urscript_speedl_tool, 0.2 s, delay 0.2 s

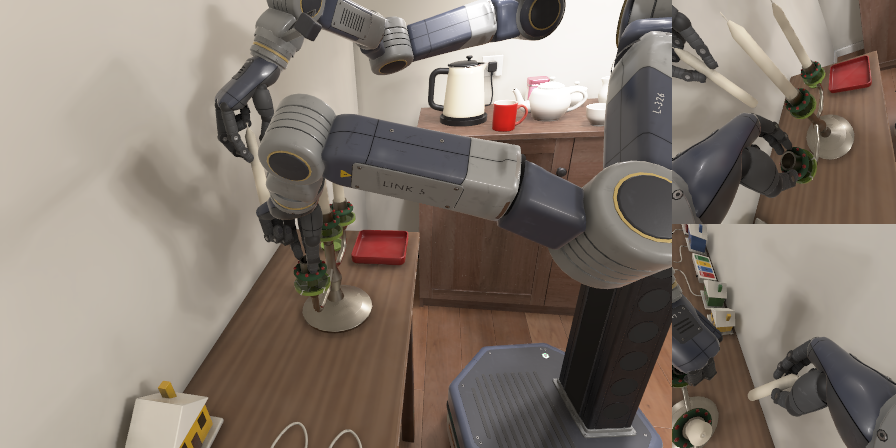R -153 185 612, 0 100 0, -90 0 -45, 11, tips 15 32 125, 24 58 125, 6 58 126, -10 41 61, -21 40 55. L -77 316 491, 1 100 0, 39 0 -92, 29, tips 14 -25 125, 24 -68 125, 7 -68 125, -9 -40 62, -22 -40 57. Base. Camera 1288, -5 48 88, 99 11 0

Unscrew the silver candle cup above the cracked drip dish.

speedl(in_tool([0.000, 0.000, 0.000, 0.00, 0.00, 0.00]), a=5) # right
rq_move(255) # right
set_thumb([0.000, 0.000, 0.000]) # right
set_index([0.000, 0.000, 0.000]) # right
set_middle([0.000, 0.000, 0.000]) # right
set_ring([0.000, 0.000, 0.000]) # right
set_little([0.000, 0.000, 0.000]) # right
speedl(in_tool([-0.002, 0.003, -0.002, 0.01, 0.02, 1.48]), a=5) # left
rq_move(203) # left
set_thumb([-0.001, -0.010, 0.000]) # left
set_index([0.000, 0.011, 0.000]) # left
set_middle([0.000, 0.012, 0.000]) # left
set_ring([-0.002, 0.000, 0.007]) # left
set_little([0.000, 0.000, 0.000]) # left
set_base([0.000, 0.000, 0.00])
